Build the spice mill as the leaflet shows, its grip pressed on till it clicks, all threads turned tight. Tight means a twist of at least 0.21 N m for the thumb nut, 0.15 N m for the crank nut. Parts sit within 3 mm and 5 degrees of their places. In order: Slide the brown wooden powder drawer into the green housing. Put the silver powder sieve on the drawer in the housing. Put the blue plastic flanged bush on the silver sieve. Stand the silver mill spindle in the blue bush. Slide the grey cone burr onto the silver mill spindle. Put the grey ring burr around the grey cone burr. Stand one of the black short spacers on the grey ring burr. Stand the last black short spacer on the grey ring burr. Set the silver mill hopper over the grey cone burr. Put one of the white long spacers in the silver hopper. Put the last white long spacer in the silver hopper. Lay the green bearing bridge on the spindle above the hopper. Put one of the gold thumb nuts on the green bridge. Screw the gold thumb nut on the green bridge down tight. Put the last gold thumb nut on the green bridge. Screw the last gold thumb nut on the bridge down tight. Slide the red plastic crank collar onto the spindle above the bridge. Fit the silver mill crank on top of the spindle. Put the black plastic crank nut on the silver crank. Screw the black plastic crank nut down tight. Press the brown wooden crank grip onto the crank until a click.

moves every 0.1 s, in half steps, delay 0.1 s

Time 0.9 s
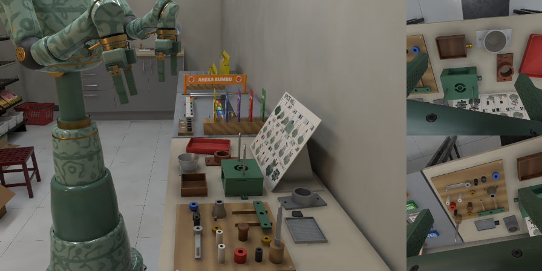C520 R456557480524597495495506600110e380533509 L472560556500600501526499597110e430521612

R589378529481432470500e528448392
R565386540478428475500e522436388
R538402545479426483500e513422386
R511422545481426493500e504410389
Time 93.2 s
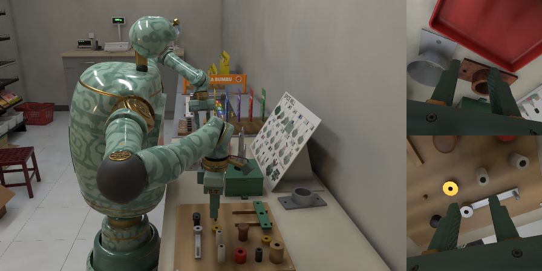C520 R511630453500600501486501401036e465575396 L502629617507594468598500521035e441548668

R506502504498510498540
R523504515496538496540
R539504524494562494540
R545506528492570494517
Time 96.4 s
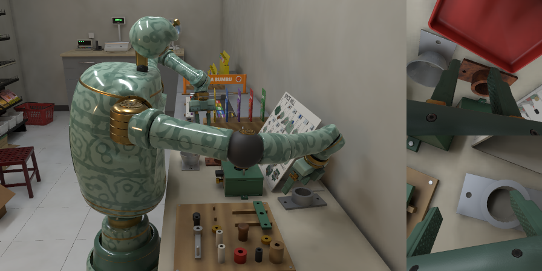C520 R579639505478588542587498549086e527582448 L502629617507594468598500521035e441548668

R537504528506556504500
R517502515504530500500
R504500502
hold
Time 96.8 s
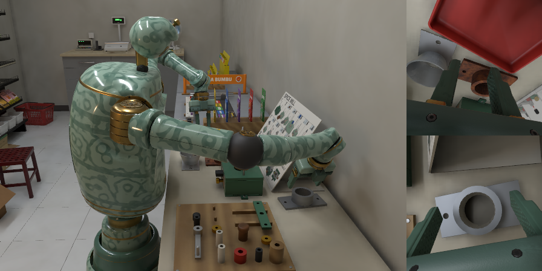C520 R585639509491586549598500518086e527583448 L502629617507594468598500521035e441548668

hold
R498520500
R498538500
R498544500
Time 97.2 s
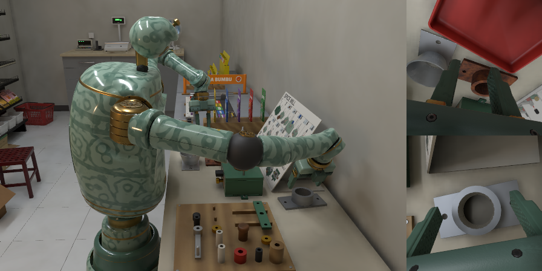C520 R585642509491586550598500518086e526585448 L502629617507594468598500521035e441548668

R498538500
R498522500
hold
hold
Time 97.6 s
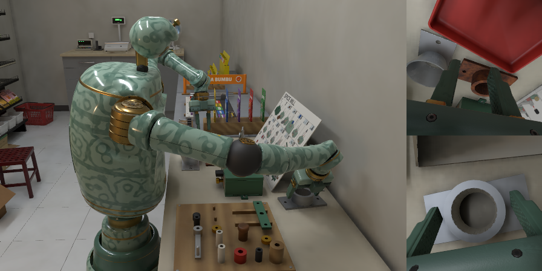C520 R585649509491586550598499518086e526588449 L502629617507594468598500521035e441548668

R500498500500500500460
R500498498500500500460
R498498500500500500460
R498498500500500500490
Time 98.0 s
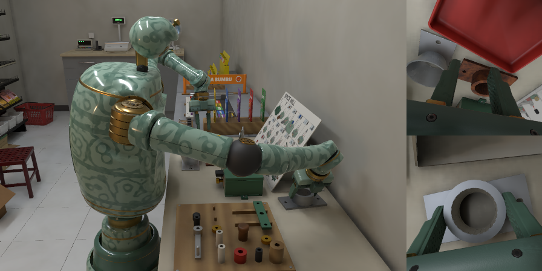C520 R585649509491586550598500518070e526588449 L502629617507594468598500521035e441548668

R498494500500500500490
R498472498500500500490
R490448496
R457446480500500500500
R418458460e458468402
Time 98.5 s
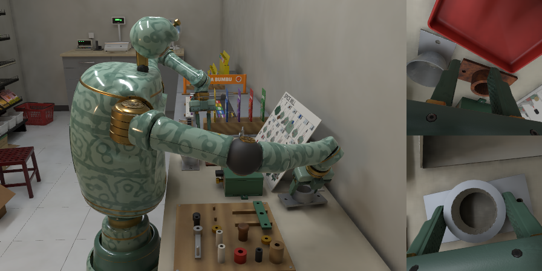C520 R584644509491587549598500518070e526586447 L503629617506594468598500521035e441548668

R396470450e443472391
R390474449
R388478449
R388480449
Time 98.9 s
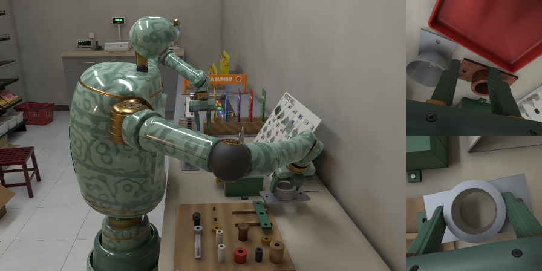C520 R562637498492587549598499518070e510579420 L502629617507594468598500521035e441548668

R388482449
R390480449
R390480451
R390480451
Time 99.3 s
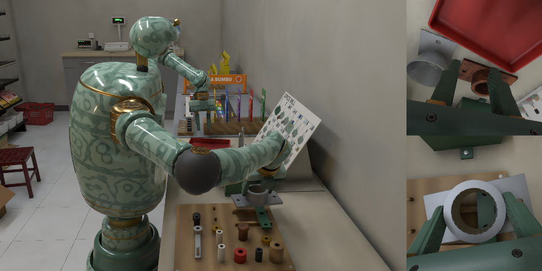C520 R541635488491587549598499518070e496578408 L502629617507594468598500521035e441548668

R392480451
R396482454
R414484462
R437488471
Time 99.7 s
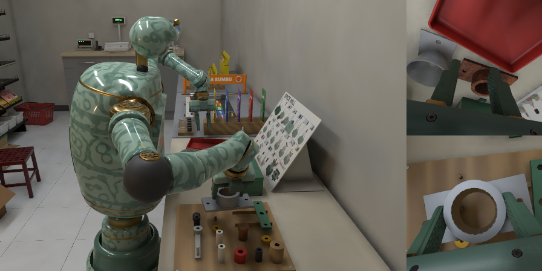C520 R518631478492587549598499518070e473576398 L502629617507594468598500521035e441548668

R467492485
hold
hold
hold
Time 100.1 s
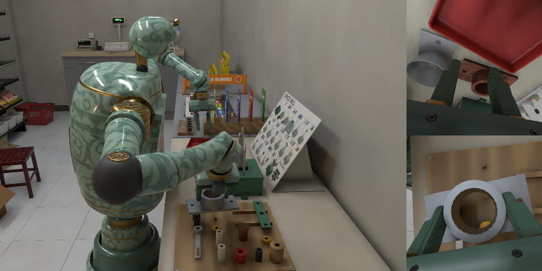C520 R509630474491586549598500518070e463575396 L502629617507594468598500521035e441548668

L498498500
R498488498 L498492500
R498478498e496482500 L498482500500500498500e496482500
R498466500500500498500e496468500 L498470500e496472502
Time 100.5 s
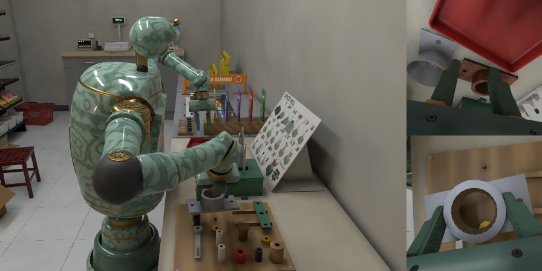C520 R509630474491586549598500518070e463575396 L502629617507594468598500521035e441548668

R498456500e496460500 L496460502e496468504
R498448500e496460500 L498452502e496464502
R500446500e496460502 L500450500e494464502
R500452500e498462502 L498456500e496468504
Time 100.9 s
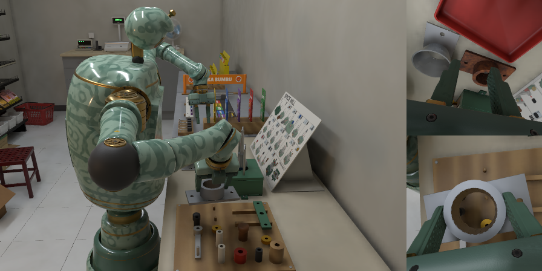C520 R509621474491587549598499518070e462567396 L502620617507594468598499521035e440541668

R498456500e496464502 L498460500e498472504
R498456500e496466502 L500460500e498472504
R500458500e498468502 L500462500e498474504
R500460500e498466502 L498464500e498474504
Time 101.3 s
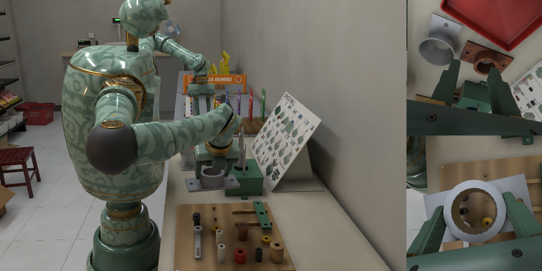C520 R509611474491587549598499518070e461558396 L502610617507594468598499521035e439533669

R500458500e496464502 L498460500e498472504
R498454498e496462502 L498458502e498470504
R498454500e498460502 L500458500e498470504
R500454500e498462502 L500458500e498472504
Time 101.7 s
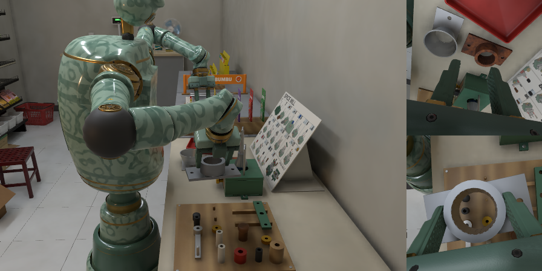C520 R509603474491587549598499518070e461552397 L502602617507594468598499521035e438528670

R500452500e498462502 L500456500e498472504
R498452500e498460502 L498456500e498470504
R500452500e500458502 L498456500e498468502
R500456500e500464502 L498460500e500472502
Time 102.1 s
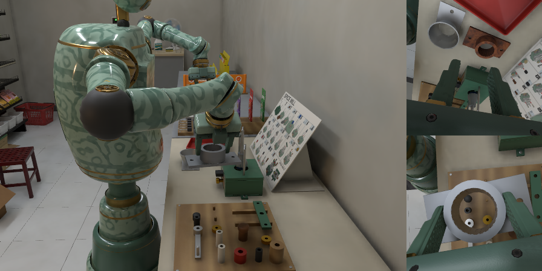C520 R509593474491586549598499518070e461541397 L502591617508594468598499521035e438520670

R500456498e498464502 L500460500e500472502
R500460498e498464502 L500464502e500474502
R500468500500500500500e500466502 L500472502e502480504
R498480500e502480502 L500484500e504488502
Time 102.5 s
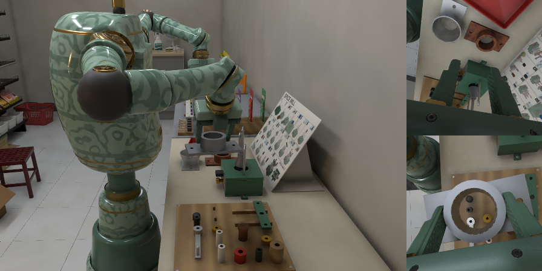C520 R509584474491587549598499518070e460534397 L502583617507594468598499521035e438514671

hold
L498498500500500502500
hold
hold
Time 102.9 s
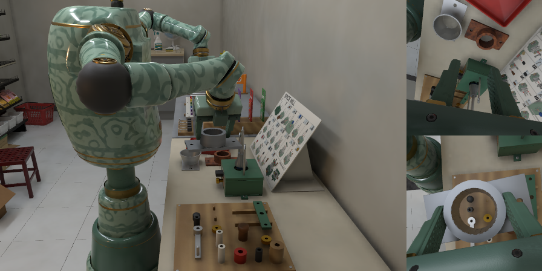C520 R509584474491587549598500518070e460533398 L502582617507594468598500521035e438514671

hold
hold
R500494500 L500500504
L500504508500498500500e496512502
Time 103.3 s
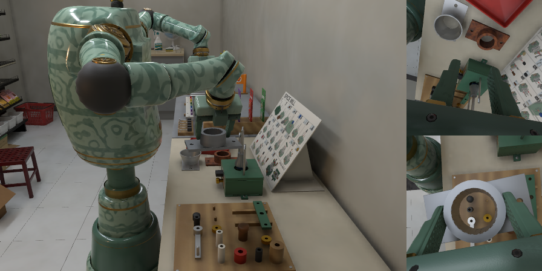C520 R509583474491587549598500518070e460533397 L502582617507595468598500521035e438514671

L502510510e496526504
L502514510e496532504
L502516508500502500500e498536504
L506518504500504500500e504540504
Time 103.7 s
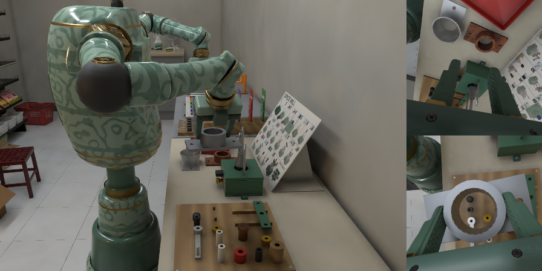C520 R509583474491587549598500518070e460533398 L503584619507594468598500522035e437518672

L508520500502508500500e512540503
L508522496502510500500
L510520494504510500500e524538499
L512516493506512500500e528534497
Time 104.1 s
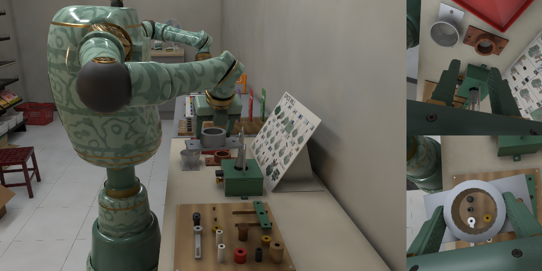C520 R509583474491587549598500518070e460533398 L505589619505595468599500516035e440529672

L512512493506514500500e532522497
L512510495508512500500e530512497
L510506496506508500500e522508497
L506504498504506500500e516506497
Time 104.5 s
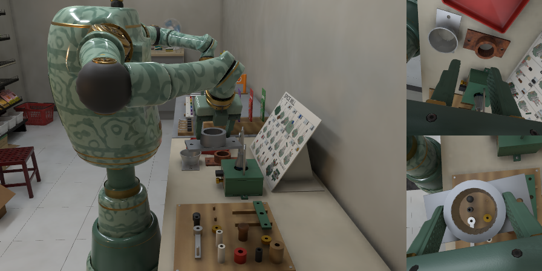C520 R509583474491587549598500518070e460533398 L508592618502596473600500507035e446533671

L502502500e508502498
hold
hold
hold
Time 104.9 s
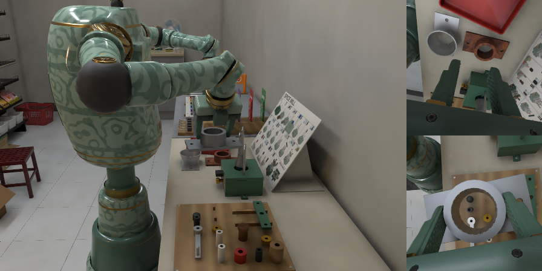C520 R509583474491587549598500518070e460533398 L509593618501597474600500505035e447533671

hold
L498498500
L496498500
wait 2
R495496514500470500500
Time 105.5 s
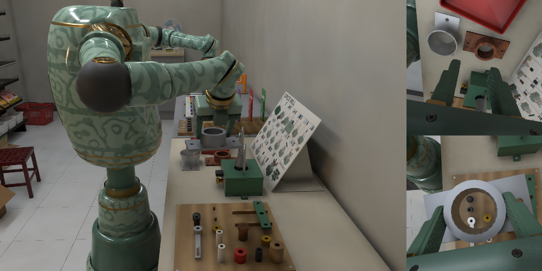C520 R509583474491587549598500518070e460533398 L508593617501597474600500505035e447533671

R493498528500440500500
R493500534500430500500
R493500534500430500500
R493498532502428500500
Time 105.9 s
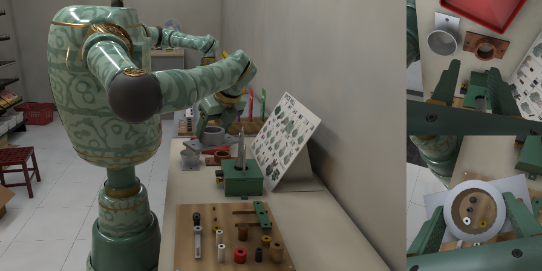C520 R508584480469587539578500562070e476540405 L508593617501597474600500505035e447533671

R495498530502428500500
R497498528500430500500
R497498528500430498500
R497498528502430500500
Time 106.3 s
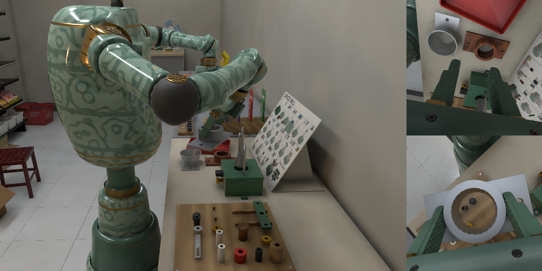C520 R507585485454587520541501591070e488543413 L508593617501597474600500505035e447533671

R497500528502430500500
R499500528500430500500
R501498528500430500500e557468566
R501498528500430500500e553452566
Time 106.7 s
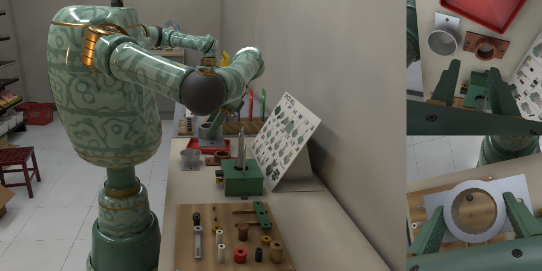C520 R506585492450587494488500599070e502542427 L508593617501597474600500505035e447533671

R503498528500432500500e547450568
R503498528500432500500e541452572
R505498528500430500500e533456567
R507498528502430500500e527460569
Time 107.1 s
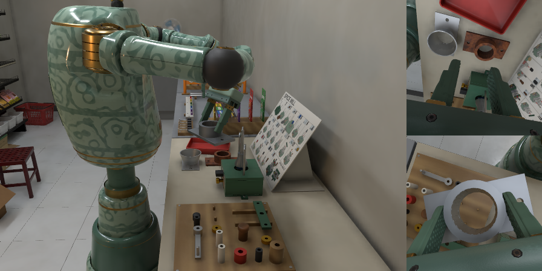C520 R507586498461587469439500579070e512533442 L508593618501597474600500505035e447533671

R507498530502430500500e523460571
R507498530500432500500e517468565
R507498532500432500500e513474565
R509498534500430500500e510484558
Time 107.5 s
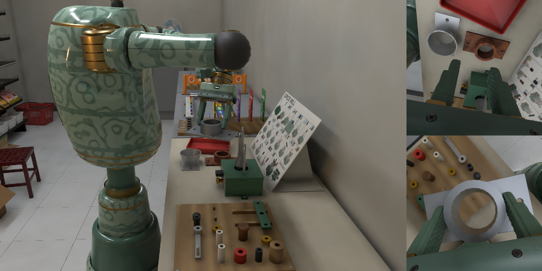C520 R509587504482587454407500537070e517525456 L508592618501597474600500505035e447533671

R509498534500430500500e506488552
R509496534500430500500e504492542
R506500536500430500500e502492542
R506500538500430500500
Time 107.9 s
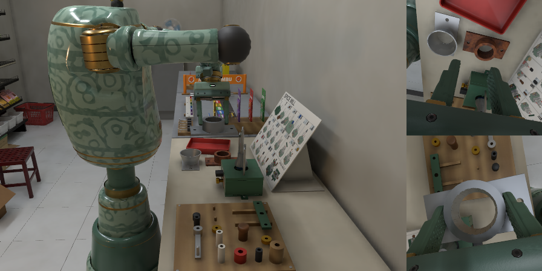C520 R510588512508587451401500484070e519523468 L508593618501597474600500505035e447533671

R508498538500430500500e501508524
R506500538500432500500e501514516
R506498540502432500500e500524510
R504498542500430500500e500526506
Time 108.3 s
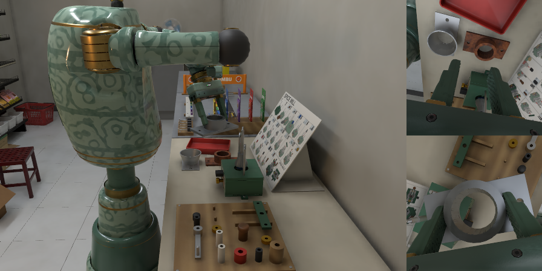C520 R512588520532587462423501436070e519525474 L508593618501597474600500505035e447533671

R504500542500430500500e498532500
R502500542500430500500e498536490
R502498542500430500500e495552484
R500500542500432500500e491570476
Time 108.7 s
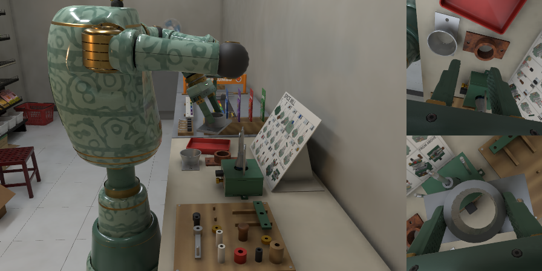C520 R514589530547587484468501405070e519533473 L508593618501597474600500505035e447533671

R500500538502438500500
R501498522502462498500
R500496506500488498500
hold
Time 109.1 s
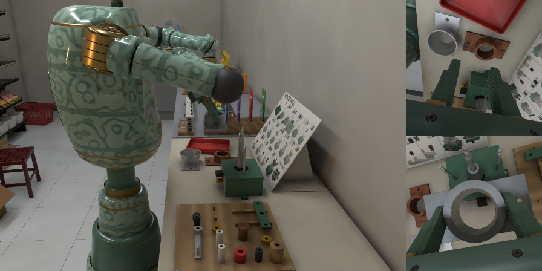C520 R514590536550587503504501400070e516547469 L508593617501597474600500505035e447533671

hold
R528496501
R560496501500500500500
R578496501
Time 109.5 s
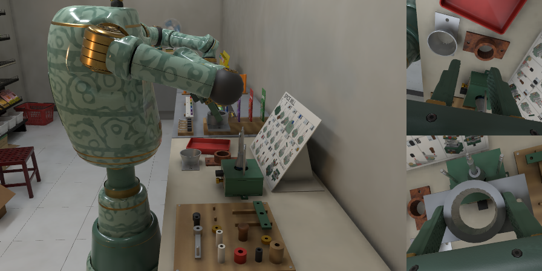C520 R518590537550587502504501400070e516549468 L508593618501597474600500505035e447533671

R584496502e487536485
R576498501500500498500e486534491
R560502501e490520496
R534518499e490520498
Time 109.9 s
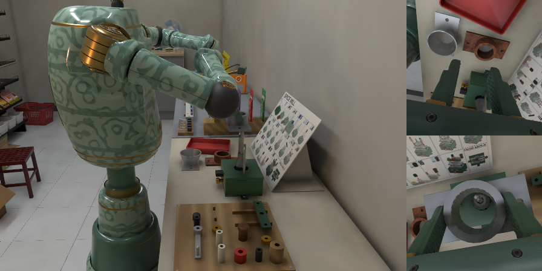C520 R535590537549587502504500400070e513556465 L508593618501597474600500505035e447533671

R510538498e486530497
R498548498e484534497
R498548500e484528497
R498534500
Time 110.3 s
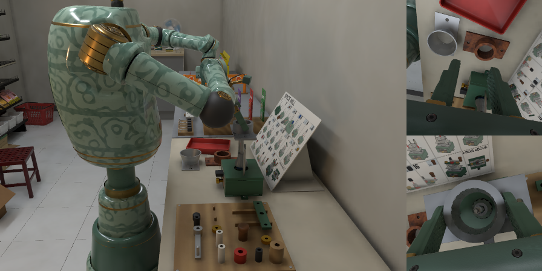C520 R538601538550587502504500400070e509564464 L508593618501597474600500505035e447533671

R496518498
R496506498
hold
hold
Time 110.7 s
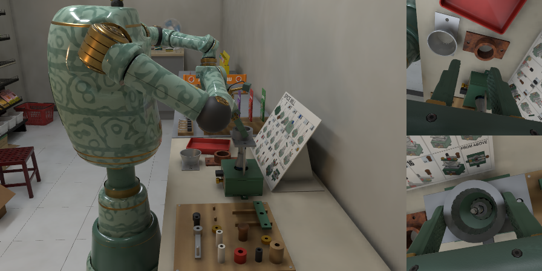C520 R538604537550587502504500400070e508565464 L508593618501597474600500505035e447533671

R498512500
R498526500
R498520500
R498502500
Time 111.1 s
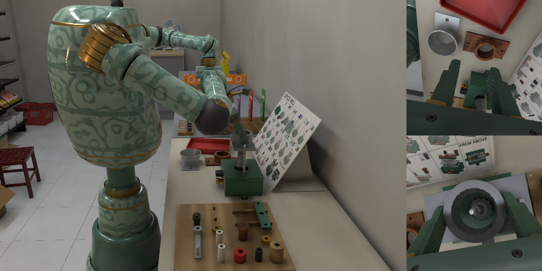C520 R538608537550587502504500400070e507567464 L508593618501597474600500505035e447533671

hold
hold
R498514500
R498534500
R498544500
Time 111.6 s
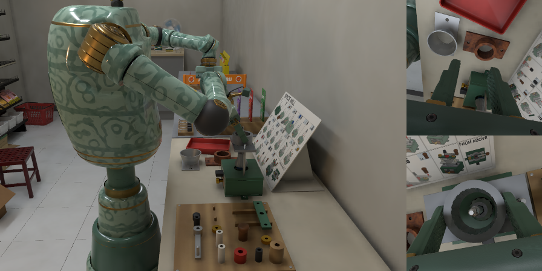C520 R538611537550587502504500400070e506569464 L508593618501597474600500505035e447533671

R498544500
R496544500
R496544500
R498542500
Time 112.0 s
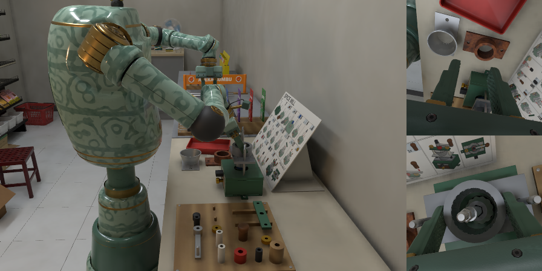C520 R538621537550587502504500400070e503572464 L508593618501597474600500505035e447533671

R496542500
R496532500
R496520500
R498508500
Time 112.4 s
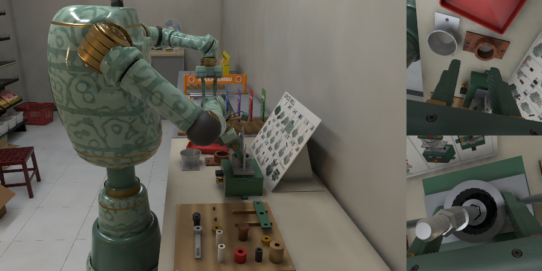C520 R538630537550587502504500400070e502575464 L508593618501597474600500505035e447533671

hold
hold
hold
R500502500500500502510
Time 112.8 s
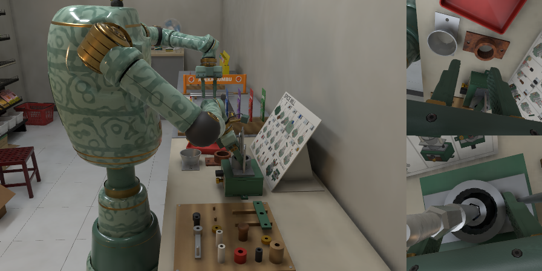C520 R538631537551586502504500400070e501575464 L508593618501597474600500505035e447533671

R500502500500500502505
hold
hold
R492486498
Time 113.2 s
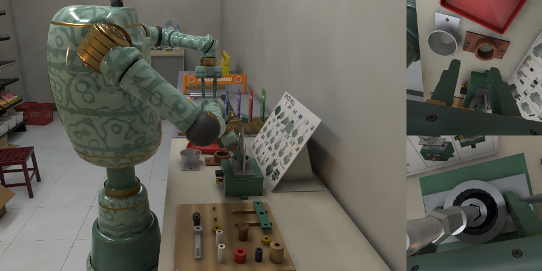C520 R538631538550587502504500400075e501575464 L508593618501597474600500505035e447533671

R478464497
R458446492500502500500
R441438483500506500500
R436456457498518500500
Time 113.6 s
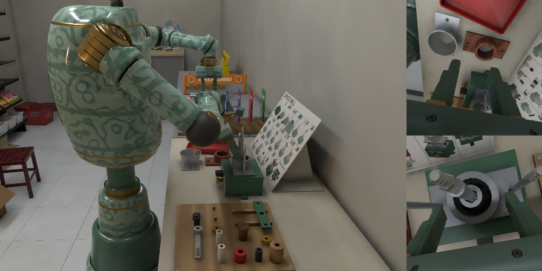C520 R530621536550587502502501400075e501575462 L508593618501596474600500505035e447533671

R441492419498536500500
R448522398500546500500
R455534390500550500500
R455536388498550500500
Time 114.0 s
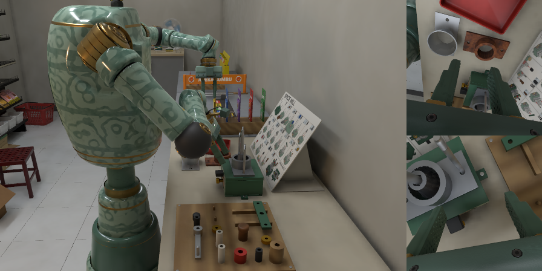C520 R518623516548587487472501404075e493580451 L508593617501596474600500505035e447533671

R455536388498550500500
R453538388498550500500
R451538388498550500500
R453538390500550500500
